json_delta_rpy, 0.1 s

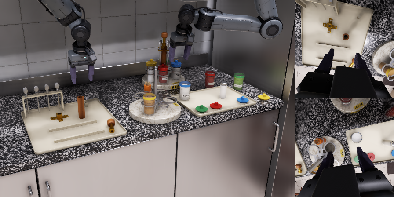R 255 -79 1071, 25 0 -97, -3 -100 -1, 66. L 252 375 1041, 21 0 -98, 0 -100 0, 59. Base. Camera -1056 720 1522, 83 -41 -39, -44 -90 1

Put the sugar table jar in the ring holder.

{"right": {"position": {"x": 7.6, "y": -16.3, "z": -10.6}, "rotation": {"roll": 0.1, "pitch": 0.0, "yaw": -3.6}}}
